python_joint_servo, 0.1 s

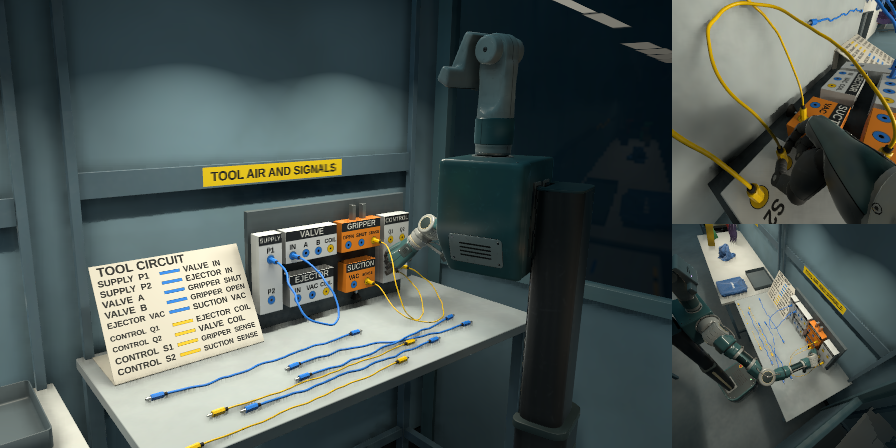R joints 22 59 -20 62 94 -46 -129, 583 -543 112, 65 -42 -63, 24 91 -35, 3, tips 20 34 106, 18 58 108, 6 45 63, -10 43 56, -22 42 51. Torso joints 852. Base. Camera -340 1050 661, 58 -79 -21, -81 -59 1
arm.servo_j([0.378, 1.035, -0.346, 1.077, 1.643, -0.803, -2.256])
arm.gripper.move(0.003)
arm.move_thumb(0.020, 0.034, 0.106)
arm.move_index(0.018, 0.058, 0.108)
arm.move_middle(0.006, 0.045, 0.063)
arm.move_ring(-0.010, 0.043, 0.056)
arm.move_little(-0.022, 0.042, 0.051)
torso.move(0.852)
base.move(0.000, 0.000, 0.000)

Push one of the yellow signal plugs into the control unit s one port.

arm.servo_j([0.402, 1.027, -0.350, 1.059, 1.634, -0.808, -2.260])
arm.gripper.move(0.000)
arm.move_thumb(0.020, 0.053, 0.095)
arm.move_index(0.023, 0.039, 0.096)
arm.move_little(-0.021, 0.042, 0.051)
